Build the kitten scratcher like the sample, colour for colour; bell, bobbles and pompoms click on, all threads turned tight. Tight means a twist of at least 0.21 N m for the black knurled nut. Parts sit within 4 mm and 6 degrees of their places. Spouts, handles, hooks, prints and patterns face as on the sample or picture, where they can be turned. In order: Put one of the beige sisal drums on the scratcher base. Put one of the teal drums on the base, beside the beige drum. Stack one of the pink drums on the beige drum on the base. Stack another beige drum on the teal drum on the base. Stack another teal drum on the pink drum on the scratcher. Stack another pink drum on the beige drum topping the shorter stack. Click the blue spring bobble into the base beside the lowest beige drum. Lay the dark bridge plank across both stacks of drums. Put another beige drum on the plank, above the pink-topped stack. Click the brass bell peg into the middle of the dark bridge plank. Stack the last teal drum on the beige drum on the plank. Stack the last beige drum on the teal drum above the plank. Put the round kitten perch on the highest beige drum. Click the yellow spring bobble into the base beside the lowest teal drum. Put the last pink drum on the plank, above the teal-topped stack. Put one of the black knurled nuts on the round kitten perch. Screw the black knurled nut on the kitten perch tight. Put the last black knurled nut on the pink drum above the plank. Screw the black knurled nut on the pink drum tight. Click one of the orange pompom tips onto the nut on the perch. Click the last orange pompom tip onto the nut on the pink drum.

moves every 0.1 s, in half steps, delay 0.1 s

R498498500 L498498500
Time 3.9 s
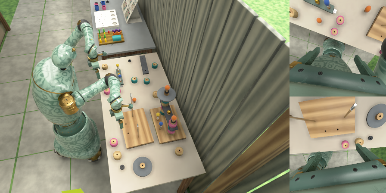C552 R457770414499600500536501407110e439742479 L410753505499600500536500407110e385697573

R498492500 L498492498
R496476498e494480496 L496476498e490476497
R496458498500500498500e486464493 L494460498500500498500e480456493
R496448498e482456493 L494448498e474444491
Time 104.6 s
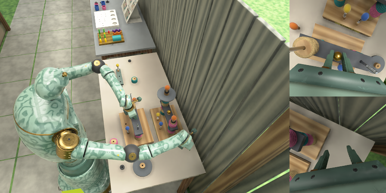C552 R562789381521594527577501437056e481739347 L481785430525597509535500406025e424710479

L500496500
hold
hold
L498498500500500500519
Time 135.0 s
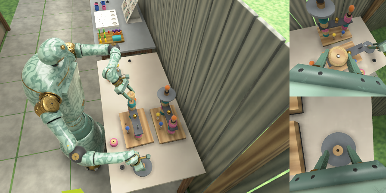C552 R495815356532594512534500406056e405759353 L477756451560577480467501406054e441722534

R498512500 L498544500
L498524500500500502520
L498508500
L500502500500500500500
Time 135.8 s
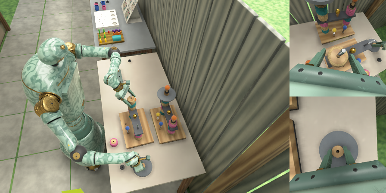C552 R495819356532594512534500406035e406760354 L476767451560577480467501406074e441729534

R498454502 L475468511
R493424512 L463450524500504500500
R483410527 L464444540500508500474
R474404541 L487456565500516500500
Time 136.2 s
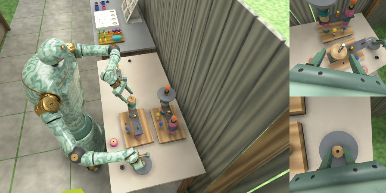C552 R494808357533594511534499406035e405757351 L471760454560577478465501406074e441725537

R469408552 L513476585498524500500
R465412558 L525492597498530500500
R465412560 L525496601498532500500
R463414560 L517500601500532498500
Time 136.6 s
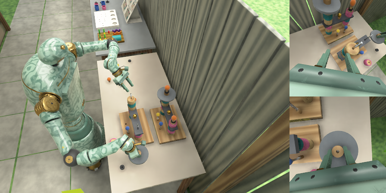C552 R488789368533594511534499406035e401752345 L473755472555577467449500414048e435725557

R463414560 L509504600500532498500
R465412560 L499510602498534498500
R467414564 L491514603498534498500
R470418568 L483520603498536496500
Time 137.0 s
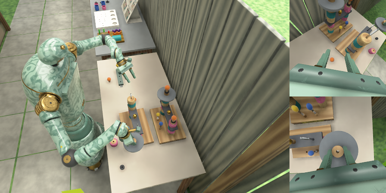C552 R481771380533594511534499406035e402745342 L474757493546576454430499428048e419729579

R476424569 L477522599500536498500
R482428577 L471526600502536498500
R488432583 L467530596504536498500
R493438589 L463536596504536500500
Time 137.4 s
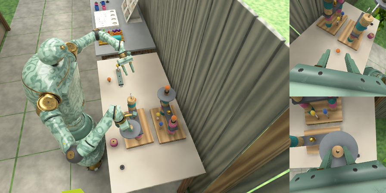C552 R476756396533594511534500406035e409737344 L469761514534575443414500448048e400729593

R497444592 L459538592506536502500
R499444594e561460555 L453540591508538502500
R501444594 L449542591510538499500
R501446594 L447544589510536499500
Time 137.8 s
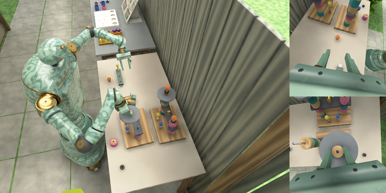C552 R476744415532594512534500406035e422728354 L460770533519577439404501472048e386727599

R501446596 L447544591512536501500
R499446594 L449544591512536501500
R501446594e538450576 L449544591510536501500
R501446594e532452578 L447546591510536501500
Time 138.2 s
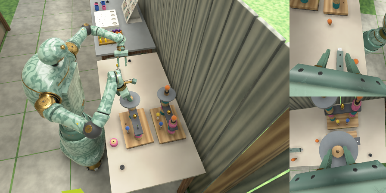C552 R476733435532594512534500406035e432716368 L449779552503582442400502498048e378723601

R501452588e526458579 L449544593510536501500
R499474560e515476551 L451542591510536501500
R497502528 L456538580510532501500
R498510508 L465528560508524502500
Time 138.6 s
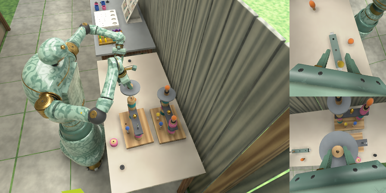C552 R476726451532594512535500406035e437707383 L438788571488585448403501523048e375722602

L478516537506516500500
L489508519504508500500
hold
hold
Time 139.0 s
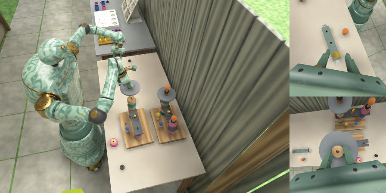C552 R476727452532594512535501406035e438708384 L434791579483586452405500533048e374722602

hold
hold
R498510498 L498500500
R498526498
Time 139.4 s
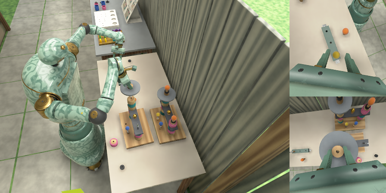C552 R476727452532594512535501406035e438708384 L434791578483586453405499533048e374722602

R500542498
R500550498502498500500
R498550500
R498542500500500500500e500540498
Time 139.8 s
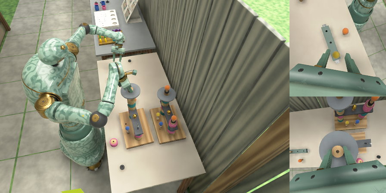C552 R476736451532594513535501406035e438714382 L434791578483586453405499533048e374722602

R498528500
R498514500
hold
hold
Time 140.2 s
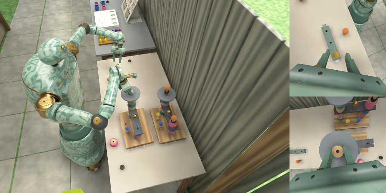C552 R476742451532594513535501406035e438720382 L434791578483587453405499533048e374722602

hold
R500516500 L500530498
R500534500 L500560498
R500552500 L500578498
R498556500 L500580500
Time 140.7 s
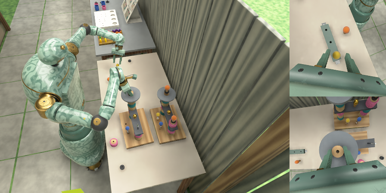C552 R476745451532594513535501406035e437723382 L434797578483586453405500533048e376724602

R498542500 L500576500
R498522498500500500517 L500568500
R498508500 L500550500
L498530500
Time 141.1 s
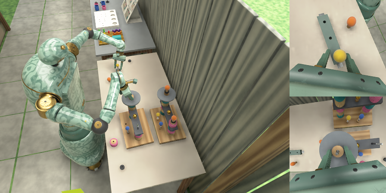C552 R476754451532594513535501406052e436729381 L434813578483586452405499533048e380732600

L498512500
hold
hold
L500498500500500500460
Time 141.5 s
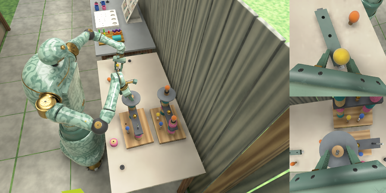C552 R476755451532594512535501406052e436730381 L434818578483586453405499533048e381734599

hold
hold
hold
hold
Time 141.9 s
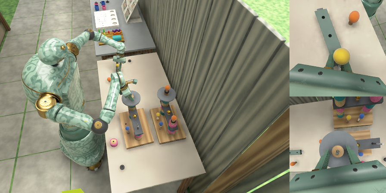C552 R476755451532594513535501406052e436730381 L434818578483586453405499533018e381734599

hold
R492480496 L500488500
R483460491e500476492 L500472498
R471450480502496498500e495472476 L499456490500496500500
R460460466502488496526 L503450474500492500500
